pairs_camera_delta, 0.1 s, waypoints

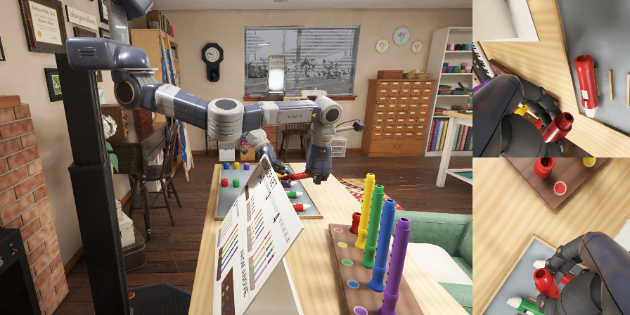R 275 51 966, 3 39 92, -4 92 -39, 17, tips 15 31 124, 23 62 125, 6 64 125, -10 41 63, -21 40 57. L 185 71 1031, 86 49 14, 30 -70 65, 23, tips 15 -27 125, 24 -65 126, 6 -65 125, -10 -43 56, -22 -42 51. Base. Camera 496, -1 -96 -29

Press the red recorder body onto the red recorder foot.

R: position x=+6 y=-2 z=-6 rotation rx=+0.3 ry=+0.7 rz=-0.3 grip=-14 thumb thumb_x=+3 thumb_y=+22 thumb_z=-8 index index_x=-1 index_y=-10 index_z=-4 middle middle_x=+0 middle_y=-13 middle_z=-5 ring ring_x=+0 ring_y=+0 ring_z=-4 little little_x=+0 little_y=+0 little_z=-2 | L: position x=-9 y=+1 z=+5 rotation rx=-0.1 ry=-0.4 rz=+0.3 grip=+21 thumb thumb_x=+0 thumb_y=+11 thumb_z=-1 index index_x=-1 index_y=-12 index_z=-1 middle middle_x=+0 middle_y=-11 middle_z=+0 ring ring_x=+0 ring_y=+3 ring_z=+5 little little_x=+0 little_y=+2 little_z=+5 | base forward=+0 left=+0 turn_left=-0.1
